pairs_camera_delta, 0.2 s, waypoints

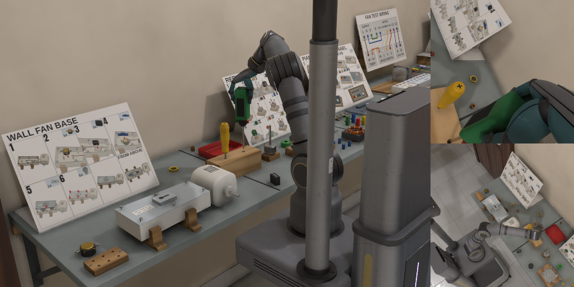R 90 -145 1599, 7 94 34, -92 -7 39, 36, tips 12 14 105, 18 63 105, 3 63 105. Base. Camera 703, -5 -93 -36

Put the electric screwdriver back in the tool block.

position x=+0 y=+5 z=+1 grip=-15 thumb thumb_x=+3 thumb_y=+33 thumb_z=-11 index index_x=-1 index_y=-21 index_z=-6 middle middle_x=+0 middle_y=-12 middle_z=-4 | base forward=+0 left=+0 turn_left=+0.0
